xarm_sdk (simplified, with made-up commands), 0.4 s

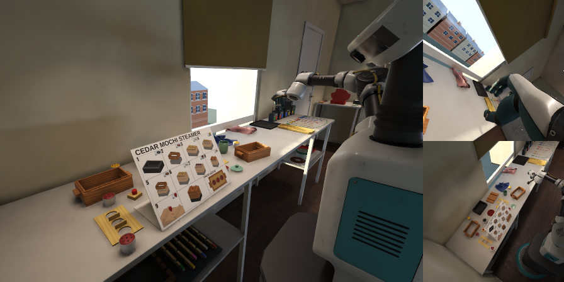R 512 -707 1214, 29 -53 -80, 69 -46 56, 41, tips 15 19 125, 24 75 125, 6 75 126, -10 40 67, -22 39 60. Base. Camera 31 419 1399, 64 -69 -34, -73 -68 1
arm.set_servo_cartesian([512.3, -707.2, 1214.2, 145.0, 13.7, 47.0])
arm.set_gripper_position(360)
arm.move_thumb(15.1, 19.1, 124.7)
arm.move_index(23.8, 74.7, 125.4)
arm.move_middle(6.0, 74.7, 125.6)
arm.move_ring(-9.7, 40.0, 66.5)
arm.move_little(-21.7, 39.0, 60.0)
base.move(0.0, 0.0, 0.0)

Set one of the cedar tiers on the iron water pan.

arm.set_servo_cartesian([512.7, -707.0, 1203.1, 145.0, 13.7, 47.0])
arm.move_thumb(15.3, 19.1, 124.8)
arm.move_index(23.8, 74.9, 125.4)
arm.move_ring(-9.7, 40.8, 66.0)
arm.move_little(-21.6, 39.0, 60.1)
base.move(-0.2, -0.2, 0.0)
